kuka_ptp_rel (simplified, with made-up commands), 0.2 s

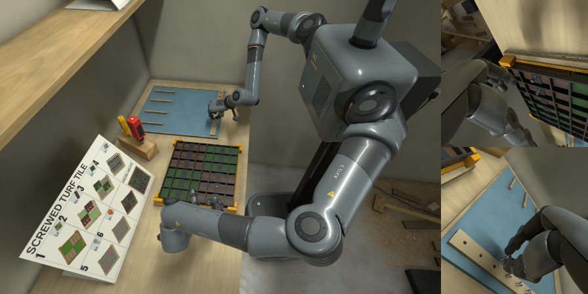R joints 48 75 -107 123 -6 -75 111, 437 -293 934, 7 -32 -95, 97 -20 14, 0, tips 17 34 123, 24 55 125, 6 44 72, -13 41 64. L joints 52 62 -71 77 137 -84 130, 486 195 997, -3 -97 -24, 76 -18 63, 94, tips 17 8 123, 29 -101 125, 6 -103 125, -13 -40 67. Torso joints 827. Base. Camera 448 561 1726, -3 -63 -77, -100 5 0

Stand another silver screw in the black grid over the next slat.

R: PTP_REL {A1 0.39, A2 -5.44, A3 2.28, A4 2.16, A5 3.12, A6 -7.27, A7 -1.60}
L: PTP_REL {A1 0.01, A2 0.04, A3 -0.01, A4 0.12, A5 -0.01, A6 0.07, A7 0.07}
L: GRIP(93.9)
